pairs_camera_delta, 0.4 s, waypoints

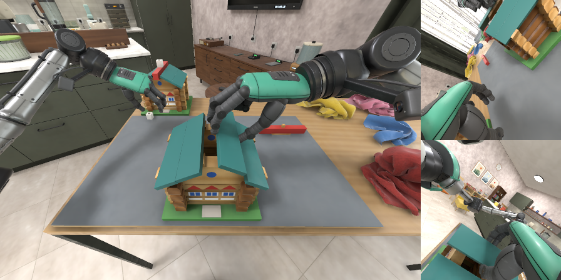R 35 -17 263, -50 63 59, -86 -37 -35, 43, tips 15 17 124, 24 75 125, 6 75 125, -10 43 56, -22 42 51. L -201 -110 478, 13 51 85, -99 3 13, 54, tips 15 -12 124, 24 -81 125, 6 -81 125, -10 -40 66, -22 -39 60. Base. Head 0 29. Camera 377, 0 -73 -68

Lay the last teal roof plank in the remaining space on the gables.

R: position x=+0 y=+0 z=+1 rotation rx=-0.1 ry=+0.0 rz=-0.1 grip=-15 thumb thumb_x=+1 thumb_y=+14 thumb_z=-2 index index_x=-1 index_y=-6 index_z=-1 middle middle_x=+0 middle_y=-6 middle_z=-1 ring ring_x=+0 ring_y=+0 ring_z=+0 little little_x=+0 little_y=+0 little_z=+0 | L: position x=-74 y=-31 z=+123 rotation rx=+10.0 ry=-3.0 rz=+3.8 grip=-1 thumb thumb_x=+0 thumb_y=+0 thumb_z=+0 index index_x=+0 index_y=-1 index_z=+0 middle middle_x=+0 middle_y=+0 middle_z=+0 ring ring_x=+0 ring_y=+0 ring_z=-1 little little_x=+0 little_y=+0 little_z=+0 | base forward=+0 left=+0 turn_left=+0.0 | head pan=-0.1 tilt=+0.1
